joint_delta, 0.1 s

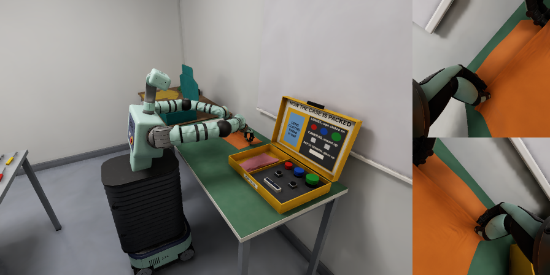R joints 101 38 -91 65 -129 60 -136, 718 -93 826, 0 0 -100, 100 3 0, 0, tips 13 39 101, 18 51 104, 3 51 104. L joints 94 35 -76 65 75 -72 80, 714 81 825, 0 1 -100, -100 -1 0, 0, tips 13 -29 104, 17 -45 104, 4 -38 106. Torso joints 152. Base. Camera -78 -1195 1556, 35 82 -46, 91 -42 -4

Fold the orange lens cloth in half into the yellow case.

R518509502508513515486500t501502499i500498499m500500500 L513509509509519479499500t500493498i500503499m500504498 B500500500
